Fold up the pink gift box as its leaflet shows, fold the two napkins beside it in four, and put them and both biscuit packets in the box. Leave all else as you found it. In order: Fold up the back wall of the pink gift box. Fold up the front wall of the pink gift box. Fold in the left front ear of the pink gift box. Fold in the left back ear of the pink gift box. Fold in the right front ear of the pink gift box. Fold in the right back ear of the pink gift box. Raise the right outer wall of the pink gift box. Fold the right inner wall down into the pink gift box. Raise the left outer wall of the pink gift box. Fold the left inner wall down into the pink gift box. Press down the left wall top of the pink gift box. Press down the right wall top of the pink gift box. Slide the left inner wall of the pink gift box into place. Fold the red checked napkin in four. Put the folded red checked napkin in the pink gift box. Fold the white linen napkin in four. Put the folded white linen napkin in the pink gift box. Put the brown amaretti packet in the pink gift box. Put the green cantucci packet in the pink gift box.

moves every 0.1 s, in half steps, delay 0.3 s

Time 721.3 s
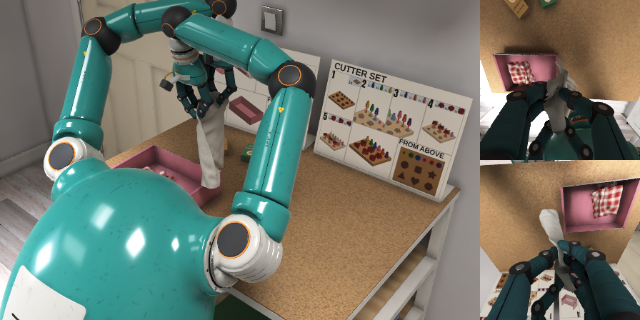C532 R473647545514597517422500563000t500492646i512504647m488503648e524607493 L485646560496600496578500437000t500507643i512491645m488492645e415609565

B497537506
B497535506
B496534506
B497532505
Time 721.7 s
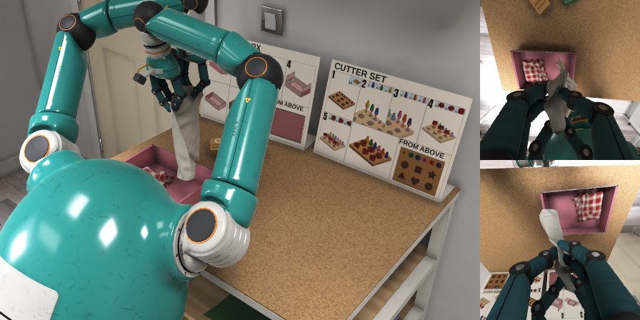C532 R456647554514597518421500561000t500492646i512504647m488503648e509607503 L468646569496600496579500439000t500507643i512491645m488492645e398609572

B497530505
B498527505
B498524504
B498521503
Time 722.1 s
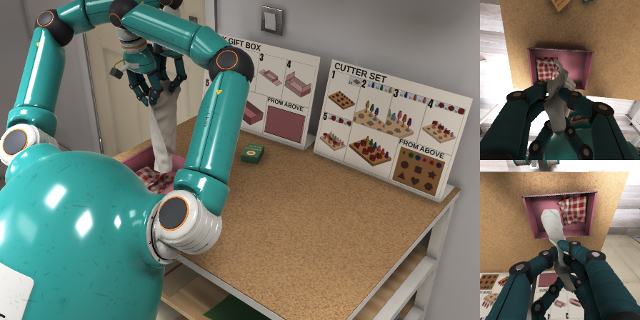C532 R441647561514597518420500560000t500492646i512504647m488503648e495607511 L453646577496600495580500440000t500507643i512491645m488492645e383609579

B498518503
B499514503
B499510502
B499506501
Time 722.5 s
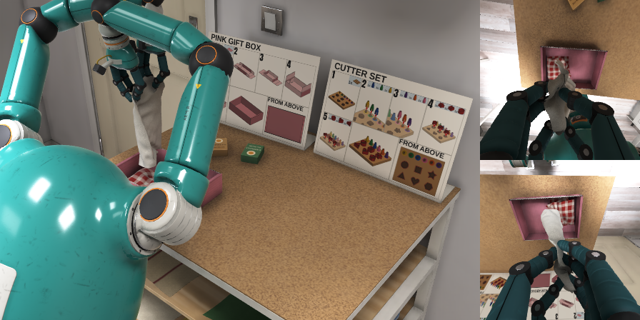C532 R431647567514597518419500559000t500492646i512504647m488503648e485607517 L442646583496600495581500441000t500507643i512491645m488492645e372609584

hold
hold
hold
hold
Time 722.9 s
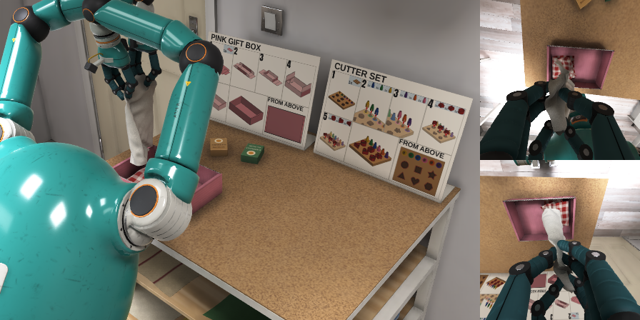C532 R426647569514597518419501558000t500492646i512504647m488503648e480607520 L437646585496600495581500442000t500507643i512491645m488492645e367609586

hold
hold
L500500500
hold
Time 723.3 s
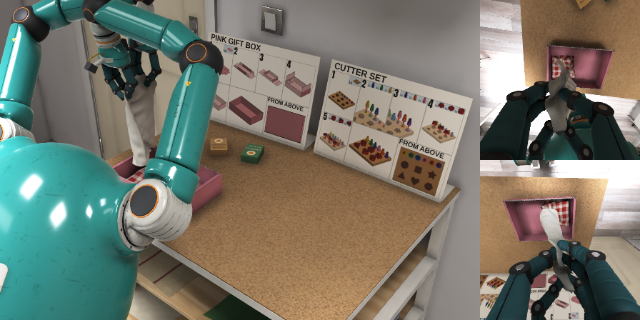C532 R426647569513597518419500558000t500492646i512504647m488503648e480607520 L437646585496600495581500442000t500507643i512491645m488492645e367609586

hold
hold
hold
hold
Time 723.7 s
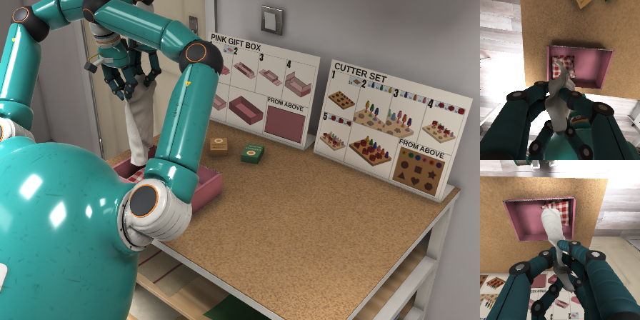C532 R426647569513597518419500558000t500492646i512504647m488503648e480607520 L437646585496600495581500442000t500507643i512491645m488492645e367609586

hold
hold
hold
hold
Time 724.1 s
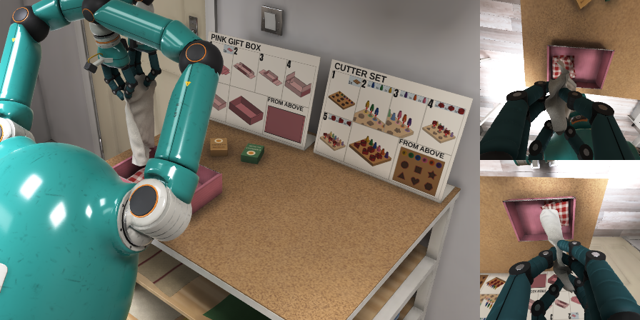C532 R426647569513597518419500558000t500492646i512504647m488503648e480607520 L437646585496600495581500442000t500507643i512491645m488492645e367609586

hold
hold
hold
hold
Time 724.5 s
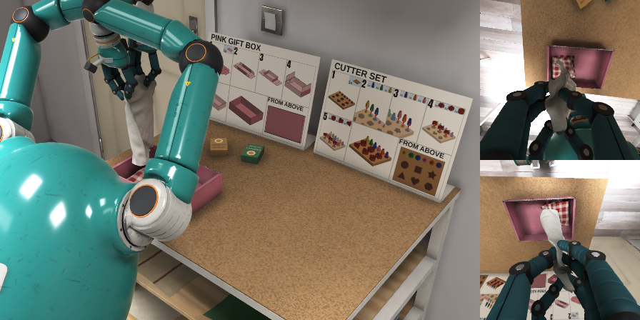C532 R426647569513597518419500558000t500492646i512504647m488503648e480607520 L437646585496600495581500442000t500507643i512491645m488492645e367609586

hold
hold
hold
hold
hold
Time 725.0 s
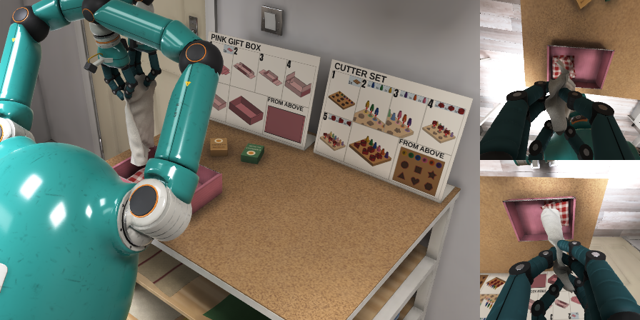C532 R426647569513597518419500558000t500492646i512504647m488503648e480607520 L437646585496600495581500442000t500507643i512491645m488492645e367609586

hold
R498504502500504500500 L500504500500504500500
R495508505500506500500 L500508502500506500500
R493510505500508500500 L498510502500508500500
R495510505500510500500 L498510502500508500500
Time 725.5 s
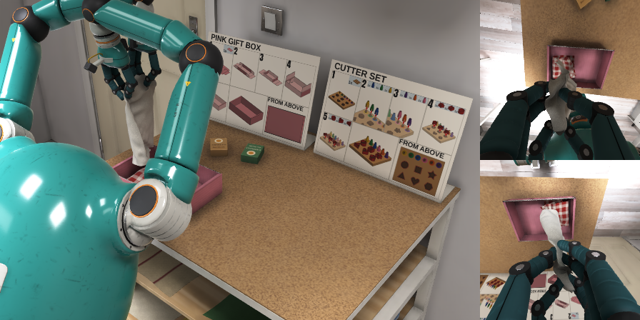C532 R426647569513597518419500558000t500492646i512504647m488503648e480607520 L437646585496600495581500442000t500507643i512491645m488492645e367609586

R495510505500510500500 L498510502500510500500
R495512505500508500500 L500510502500510500500
R495514505500508500500 L500512502500510500500
R495514507500510500500 L500514500500510500500
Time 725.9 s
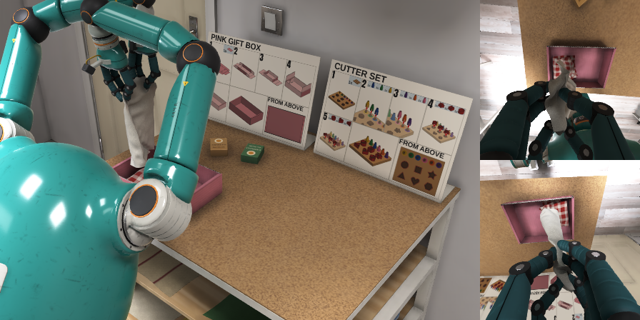C532 R425649570515597517422500563000t500492646i512504647m488503648e478608521 L437648586496600496578500437000t500507643i512491645m488492645e367610587

R495514507500512500500 L500516500500510500500i500510496
R495516505500512500500 L500516502500510500500
R495518505500512500500 L500516500500512500500
R495518505500510500500 L502518500500512500500
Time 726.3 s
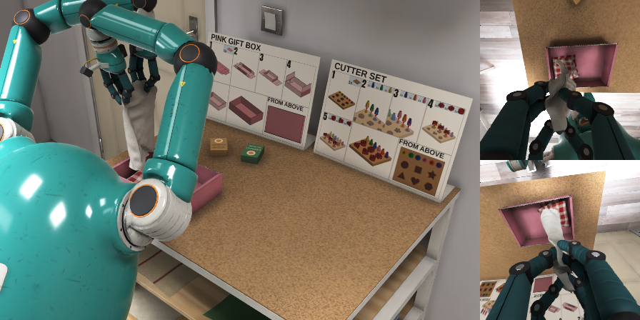C532 R424652572516597516427501568000t500492646i512504647m488503648e476609522 L437650586495600496573501431000t500507643i512491645m488492645e367611588

R497520505500510500500 L502522500500510500500t500489495
R499524504500508500500 L502524500500508500500
R498528502500508500500 L502526500500508498500
R498530502500508500500 L502528500500508498500m500510496
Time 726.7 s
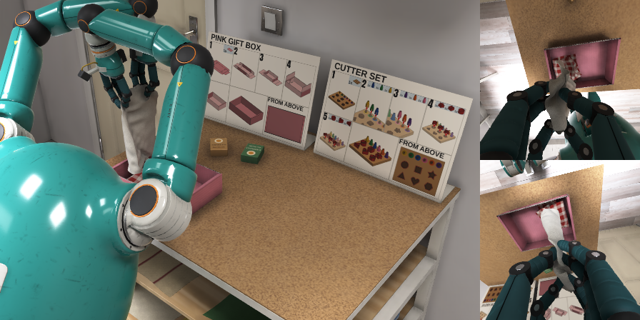C532 R423655573517597515433501574000t500492646i512504647m488503648e475610524 L437654586495600497567501426000t500507643i512491645m488492645e367613589

R499530504500508500500e499506504 L502530500500508500500
R499530504500508500500 L504530497500508500500i500510496
R502528500 L505530495e503506504
R507528495 L507528495e504502501
